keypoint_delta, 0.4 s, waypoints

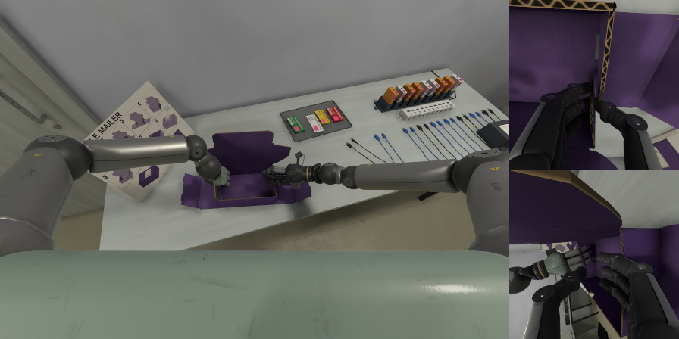R 53 699 380, -89 41 21, 43 90 6, 20, tips 0 -20 145, 23 14 145, 0 18 146, -23 15 146. L -148 761 381, -1 96 27, -100 0 -4, 0, tips 0 6 142, 23 -11 147, 0 -8 146, -23 -6 144. Base. Head 0 60. Camera 802, 0 87 50, 100 0 0

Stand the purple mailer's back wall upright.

R501510500497495500500504500t500500500i500514503m500500501r500513502 L500495501499500497499501497t500501500i500499500m500499501r500499500 B500500500 E501499
